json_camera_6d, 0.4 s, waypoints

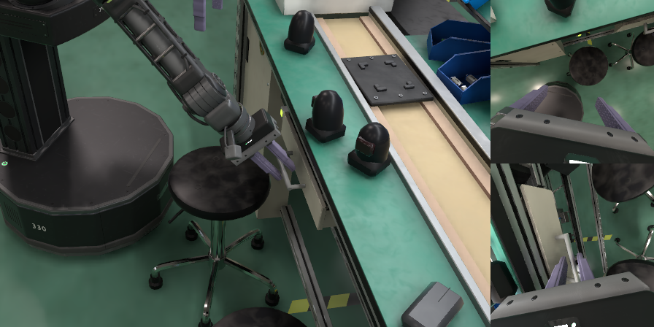R 79 11 1172, 59 53 61, -79 55 29, 24. L -85 -349 1304, -5 76 65, -29 61 -73, 110. Camera 1426, 5 -76 -65
{"right": {"position": [0.079, 0.011, 1.172], "rotation": [0.185, 0.650, -0.737, -0.786, 0.548, 0.286], "gripper": 0.024}, "left": {"position": [-0.085, -0.349, 1.304], "rotation": [0.956, 0.229, -0.186, -0.290, 0.614, -0.734], "gripper": 0.110}}

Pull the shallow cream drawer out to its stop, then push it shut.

{"right": {"position": [0.081, 0.013, 1.174], "rotation": [0.179, 0.649, -0.739, -0.786, 0.546, 0.289], "gripper": 0.024}, "left": {"position": [-0.085, -0.349, 1.304], "rotation": [0.956, 0.228, -0.187, -0.290, 0.614, -0.735], "gripper": 0.110}}
